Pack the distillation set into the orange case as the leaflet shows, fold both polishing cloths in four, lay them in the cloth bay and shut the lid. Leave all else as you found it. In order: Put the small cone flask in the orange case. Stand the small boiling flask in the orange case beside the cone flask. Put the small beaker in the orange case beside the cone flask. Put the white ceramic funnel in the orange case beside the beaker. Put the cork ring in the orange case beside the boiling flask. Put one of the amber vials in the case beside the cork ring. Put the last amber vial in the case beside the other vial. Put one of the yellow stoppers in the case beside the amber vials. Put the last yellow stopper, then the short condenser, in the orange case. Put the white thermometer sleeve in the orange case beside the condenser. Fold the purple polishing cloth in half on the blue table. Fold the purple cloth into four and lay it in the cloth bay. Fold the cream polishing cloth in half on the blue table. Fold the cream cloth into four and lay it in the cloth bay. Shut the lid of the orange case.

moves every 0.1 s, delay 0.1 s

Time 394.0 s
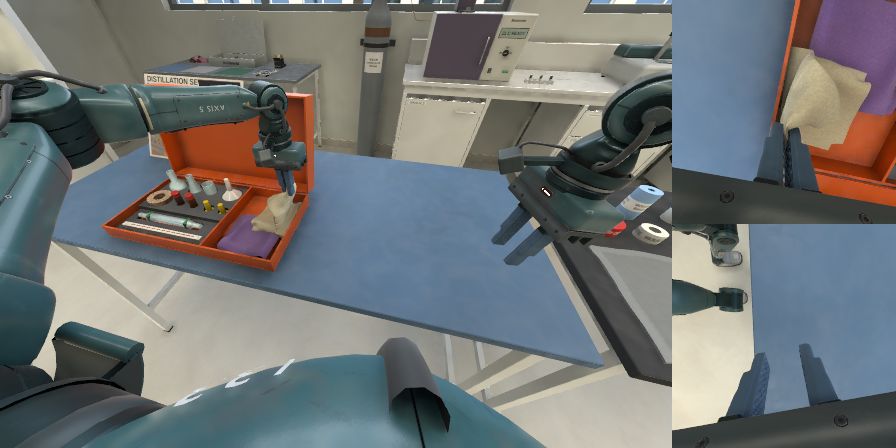C544 R566574306485599501500499600031e625529251 L469592367506600499403506525004e412528314 E514544

L496482501
L495478501499500500500e500487497
L494477501e500487497
L494477501e498492497
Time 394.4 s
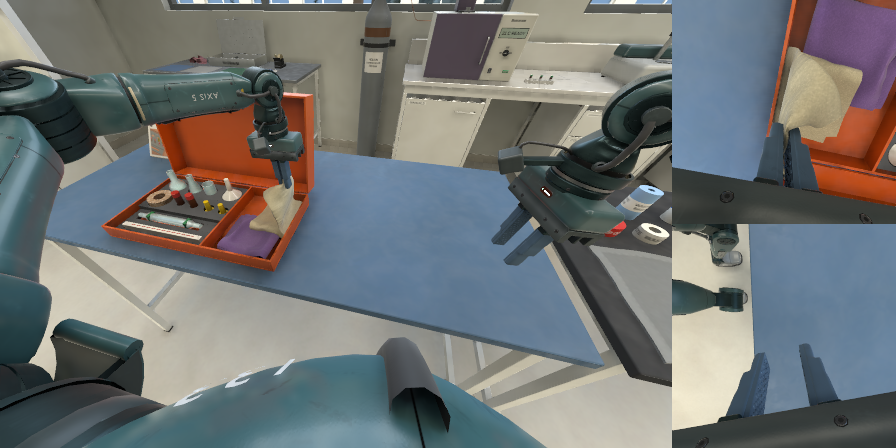C544 R566574306485599501500499600031e625529251 L467585367506600499403506525004e412525313 E514544

L492478502e498492497
L490479503e498492497
L488480503
L486481503
